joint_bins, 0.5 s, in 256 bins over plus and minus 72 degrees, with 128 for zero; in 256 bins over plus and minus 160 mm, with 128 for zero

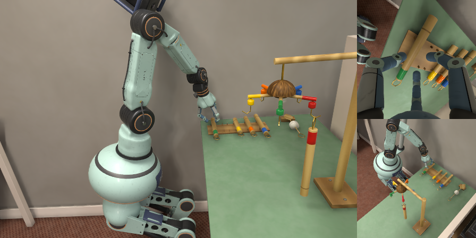R joints -36 -4 137 -27 21 57, 311 205 73, 27 14 -95, 96 -1 27, 45, tips 0 -31 147, 26 15 146, -26 16 147. Torso joints 79. Base. Camera 213 -1007 641, -6 91 -42, 100 2 -9

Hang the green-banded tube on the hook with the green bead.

128 139 117 135 142 122 81 128 128 128 128 128 128 128 128 128 128 128 128 128
